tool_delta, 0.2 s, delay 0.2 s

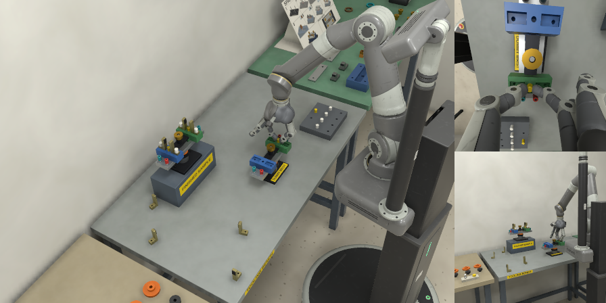R 117 1359 1484, -3 100 1, -85 -3 53, 6, tips 0 -17 175, 30 102 174, 0 13 177, -30 94 176. Base. Camera 1494, -4 69 72, 100 6 0

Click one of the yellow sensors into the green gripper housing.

R500500500500500500494t500515494i500507496m500477489r500500500 B500500500
